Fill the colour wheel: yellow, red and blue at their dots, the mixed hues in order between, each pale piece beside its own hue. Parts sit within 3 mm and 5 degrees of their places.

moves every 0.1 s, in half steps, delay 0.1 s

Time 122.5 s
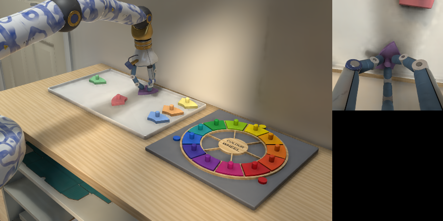C526 R483629564507599508453497588018t500483646i515509646m485509646e432551494

Rt500503499i496498498m504497498
Rt500510496i487493493m513492493
R500498500t500516491i480488486m520488486
R500488500t500516491i480488487m520489487
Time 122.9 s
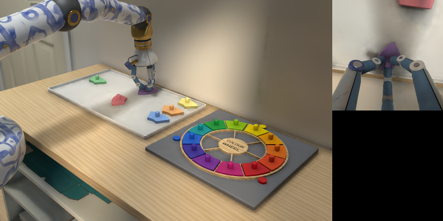C526 R483630564507599508453497588010t500487646i511506646m489506646e432551494

R501474498500502500500t500514492i482490488m518490488
R505450489500504500500t500513493i483490489m517491489
R513434473500508500500
R528448443497518501500m516491490
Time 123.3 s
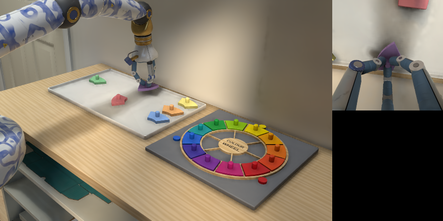C526 R483624564508599508454497589008t500488645i511506645m490506645e432548493

R543470412497528501500
R554488390496536500500
R558494381496538500500t500512493i484490490
R559498380496538500500
